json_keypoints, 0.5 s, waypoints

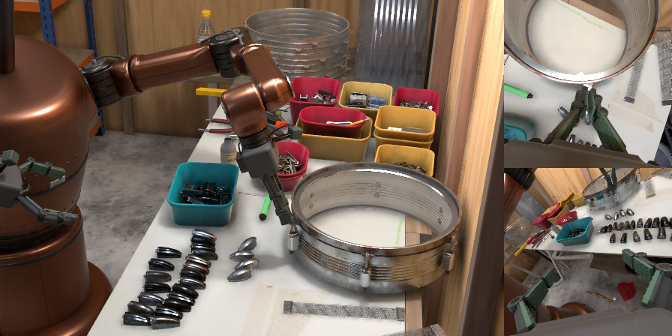R 534 -6 148, 8 87 -48, 95 -22 -23, 138. L 818 362 122, 21 27 -94, 79 -61 1, 4. Camera 1869 -444 941, -73 50 -47, 56 83 0
{"right": {"points": [523.9, -111.1, 205.8, 458.9, 10.9, 166.5, 608.7, -23.4, 129.8]}, "left": {"points": [792.2, 330.3, 234.6, 827.2, 355.2, 121.9, 808.1, 369.8, 121.7]}}

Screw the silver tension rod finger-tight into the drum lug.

{"right": {"points": [524.1, -110.6, 205.8, 459.2, 11.3, 166.4, 609.0, -23.2, 129.7]}, "left": {"points": [791.8, 331.7, 234.1, 833.0, 350.4, 121.2, 803.2, 375.8, 121.4]}}
